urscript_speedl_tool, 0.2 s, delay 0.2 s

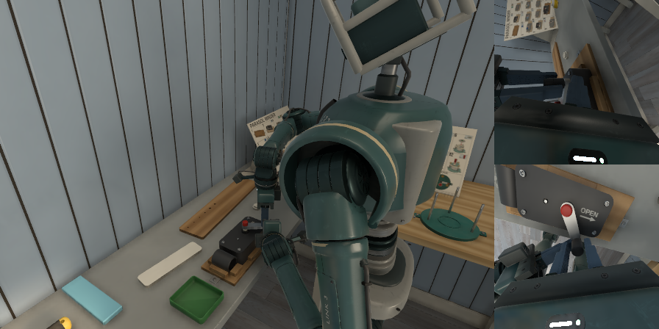R 59 531 726, 1 100 -1, 4 1 100, 29. L 70 568 709, -3 43 90, 1 90 -43, 0. Base. Camera 1494, 0 43 90, 100 -1 0

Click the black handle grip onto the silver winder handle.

speedl(in_tool([0.000, 0.000, -0.044, 0.00, 0.00, 0.00]), a=5) # right
rq_move(189) # right
speedl(in_tool([0.000, 0.000, 0.000, 0.00, 0.00, 0.00]), a=5) # left
rq_move(255) # left
set_base([0.000, 0.000, 0.00])
